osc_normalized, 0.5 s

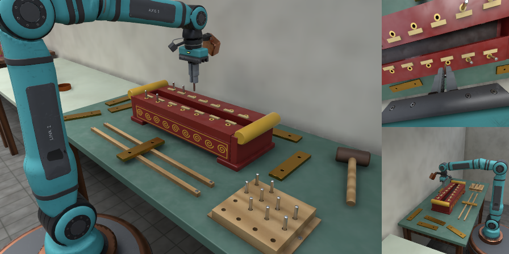R 624 39 946, 0 0 -100, -6 100 0, 7. Camera -94 -809 1280, 57 70 -43, 76 -65 -3

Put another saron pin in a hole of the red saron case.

[0.005, 0.002, -0.047, 0.000, 0.000, 0.000, 1.00]
